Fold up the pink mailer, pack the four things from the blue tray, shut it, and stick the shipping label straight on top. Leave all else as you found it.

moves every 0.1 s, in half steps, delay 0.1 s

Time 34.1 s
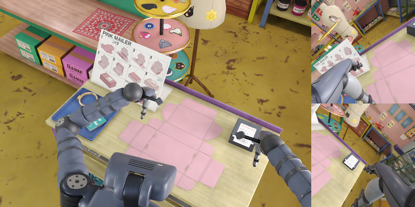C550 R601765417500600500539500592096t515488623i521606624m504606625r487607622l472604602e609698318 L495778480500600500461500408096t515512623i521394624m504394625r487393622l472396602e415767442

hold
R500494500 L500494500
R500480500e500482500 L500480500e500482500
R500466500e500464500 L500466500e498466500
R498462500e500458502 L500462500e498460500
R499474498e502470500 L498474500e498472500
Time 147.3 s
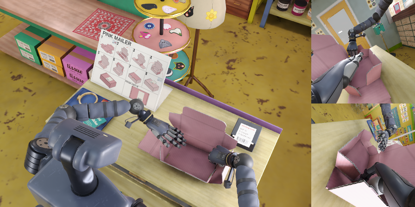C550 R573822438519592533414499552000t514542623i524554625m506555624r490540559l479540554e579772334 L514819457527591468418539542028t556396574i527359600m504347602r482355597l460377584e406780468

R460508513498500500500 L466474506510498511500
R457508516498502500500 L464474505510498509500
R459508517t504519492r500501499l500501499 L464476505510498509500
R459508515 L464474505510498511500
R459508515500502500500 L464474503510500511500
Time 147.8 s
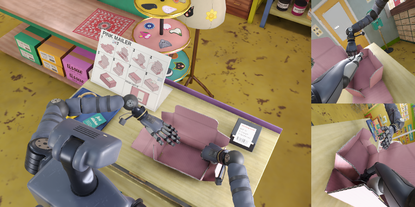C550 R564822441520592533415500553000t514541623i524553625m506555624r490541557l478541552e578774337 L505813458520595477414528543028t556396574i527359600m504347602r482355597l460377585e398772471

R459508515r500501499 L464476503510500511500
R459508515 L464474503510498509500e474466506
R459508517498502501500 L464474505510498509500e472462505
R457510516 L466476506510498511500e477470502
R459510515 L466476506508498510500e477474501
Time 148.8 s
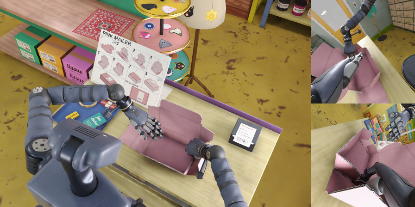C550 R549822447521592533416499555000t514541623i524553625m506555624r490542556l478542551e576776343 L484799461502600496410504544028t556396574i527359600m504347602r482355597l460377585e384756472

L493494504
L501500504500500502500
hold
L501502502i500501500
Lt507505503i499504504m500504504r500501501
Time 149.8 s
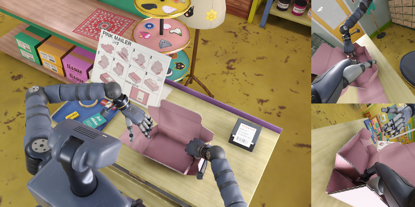C550 R549823447521592534416499555000t514541623i523552625m506554624r490542556l478542551e576777343 L481797461499600499410500544025t574447608i518385620m504428618r489417619l468411604e382755472

Lt461533501i499503501r500510469l507515466
Lt486514497m500501495r501501489l504501489
L501504502t493508498m500500498r501500497l502499496
L483516496508498502500l501499497
L458530487516496504500l501500498
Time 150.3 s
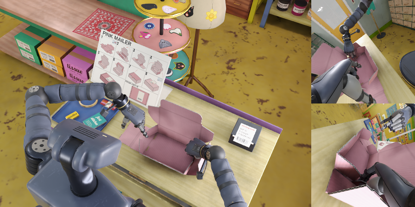C550 R549823447521592534416499555000t514541623i523552625m506554624r490542556l478542551e576777343 L481797461499600499410500544071t517511623i515395624m506457574r490460567l478462562e382755472

L443538480519494505500l500500499
L441540479521494505500
L447544483521494505500
L453548488521494505500
L476554504516496504500
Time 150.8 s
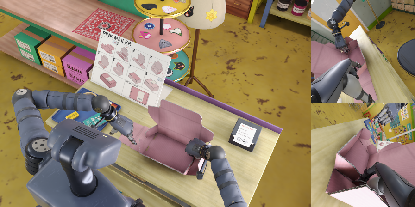C550 R549823447521592533416499555000t513541623i523552625m506554624r490542556l478542551e576777343 L467807457495598517408489538072t515513623i515395624m506456574r490460566l479461560e369754466

L505558522
L529538532
L543508535
L556492532e551502525
L563494528
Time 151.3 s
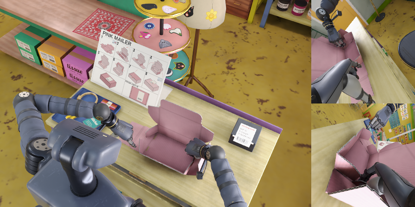C550 R549823447521592533416499555000t513541623i523552624m506554624r490542556l478542551e576777343 L468817462493597524408485535072t515513623i515395624m506456574r490460566l479461560e372758467

L560496509
L553498484
L542498463
L531502450
L519508447
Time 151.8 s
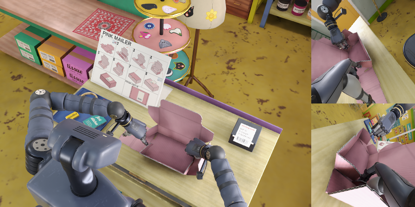C550 R549823447521592533416499555000t513541623i523552624m506554624r490542556l478542551e576777343 L482815461493597524408485535072t515513623i515395624m506456574r490460566l479461560e386760472

L508514451
L501516463i501498499
L499512479
L503484513
L508454543500498500500
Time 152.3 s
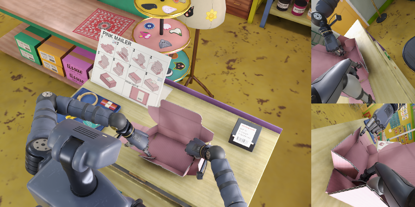C550 R549823447521592533416499555000t513541623i523552624m506554624r490542556l478542551e576777343 L484818449493597524408485535071t515513623i515397624m506456574r490460566l479461560e391764472

L506442543501488496500i501495498
L499448520502478492500i500496499e485474502
L494468517503472488500e476482498
L492490533505470489500e468496494
L490508547503468488500
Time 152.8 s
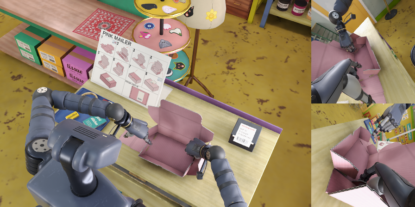C550 R549823447521592534416499555000t513541623i523552624m506554624r490542556l478542551e576777343 L484805456495597525403490521072t515512623i516395624m506456574r490460566l479461560e387758473

L493514554503468488500
L494516556505470489500
L494518556505470489500
L494518556503470488500
L495516554503470488500
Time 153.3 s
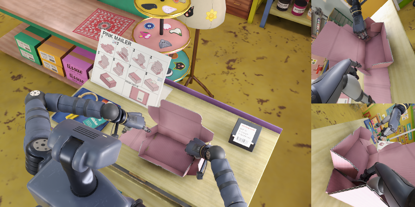C550 R549823447521592533416499555000t513541623i523552624m506554624r490542556l478542551e576777343 L482808470498596527400500492072t515512623i516394624m506456574r490460566l479461560e380761470

L497512536504480493500
L500506516503492497500
hold
hold
hold
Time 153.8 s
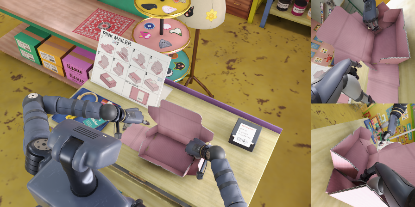C550 R549823447521592533416499555000t513541623i523552624m506554624r490542556l478542551e576777343 L481810477500596529403507477072t515512623i516394624m506456574r490460566l479461560e378763469

hold
L503502503
L505504503
hold
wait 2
L500522510
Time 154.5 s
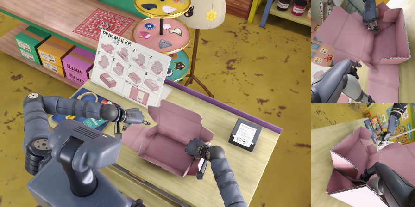C550 R549823447521592533416499555000t513541623i523552624m506554624r490542556l478542551e576777343 L482811477500596529403507477072t515512623i516394624m506456574r490460566l479461560e378763469

L499544514
L500552508i500501500
L503546497
L511530480
L518514467
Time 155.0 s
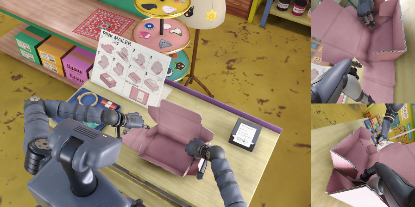C550 R549823447521592533416499555000t513541623i523552624m506554624r490542556l478542551e576777343 L481821478500596529403507477072t515512623i516395624m506456574r490460566l479461560e378767468

L530504464i500499500
L539502468e545514509
L547502479
L553502486
R499522498 L551502502i501498499
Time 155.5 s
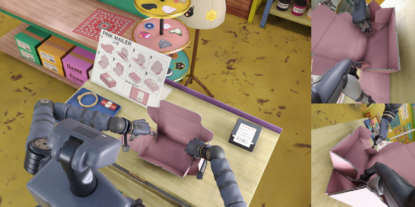C550 R549823447521592533416499555000t513541623i523552624m506554624r490542556l478542551e576777343 L490822470500596529403507477071t515512623i515395624m506456574r490460566l479461560e387772469

L547502512i501498499
L539502518i501497499
L524500518
L493490502i500497499
L463478485
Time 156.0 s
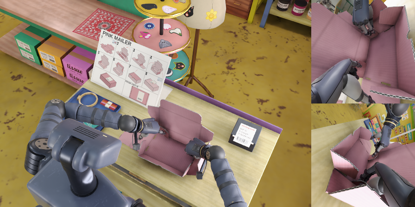C550 R549823447521592534416499555000t513541623i523552624m506554624r490542556l478542551e576777343 L499821472500596529403506477072t515512623i516394623m506456574r490460566l479461560e398773470

L450460487i499500499
L453444499498502500500i499501500
L472446505497514497500i499502500
L491458504494526492500i500501501e459458500
L504466501492532490500i500500501
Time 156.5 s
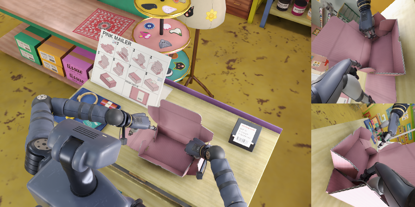C550 R549823447521592534416499555000t513541623i523552625m506554624r490542556l478542551e576777343 L489809470504596528402509484072t515512623i515395623m506456574r490460566l479461560e386767470

L509472496493534488500
L515480491493534488500
L522484487493532488500
L529492482493532488500
L534496480493534488500
